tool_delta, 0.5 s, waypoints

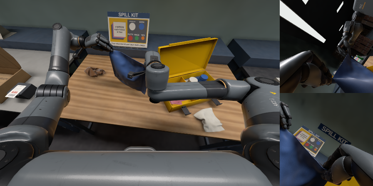R 40 324 409, -5 85 53, 11 -52 85, 0, tips 16 38 124, 24 49 124, 6 47 124, -14 43 56. L -175 306 529, 81 57 13, -58 77 27, 0, tips 16 -41 125, 24 -52 125, 6 -48 125, -14 -43 56. Base. Head 0 55. Camera 659, 0 82 57, 100 0 0

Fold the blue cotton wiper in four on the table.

R490493487504484505501t503520493i499490496m500492496r500500500 L500506506503500504500t503479492i499510496m500508496r500500500 B500500500
